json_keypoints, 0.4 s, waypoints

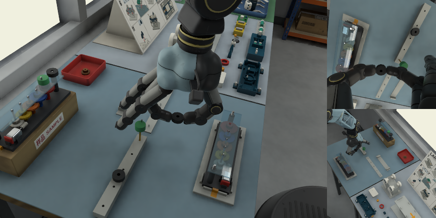R 648 165 100, 6 1 -100, 97 26 6, 21, tips 0 -24 158, 30 111 168, 0 20 160, -30 111 168. Camera 595 589 502, 15 -74 -66, -96 -26 8
{"arm": {"points": [641.8, 164.4, 220.1, 628.7, 160.1, 99.2, 668.2, 170.6, 101.4], "thumb": [0.0, -24.1, 157.6], "index": [30.3, 111.1, 167.6], "middle": [0.0, 20.1, 159.8], "ring": [-30.3, 110.8, 167.7]}}

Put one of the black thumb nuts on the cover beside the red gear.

{"arm": {"points": [566.8, 93.2, 219.8, 560.8, 88.9, 99.3, 583.4, 102.3, 100.6], "thumb": [0.0, -23.1, 156.9], "index": [30.3, 111.5, 167.5], "middle": [0.0, 17.8, 159.1], "ring": [-30.3, 110.4, 168.0]}}
